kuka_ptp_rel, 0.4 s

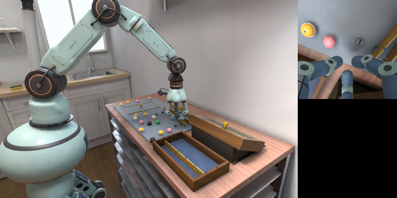R joints 23 36 95 3 44 -20, 473 -211 75, -2 -1 -100, 100 -9 -2, 16, tips 0 -17 146, 14 8 146, -14 8 146. Torso joints 279. Base. Camera 28 -789 425, 44 84 -32, 87 -48 -8

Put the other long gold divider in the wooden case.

PTP_REL {A1 -8.80, A2 2.75, A3 -5.85, A4 -1.04, A5 2.49, A6 11.62}
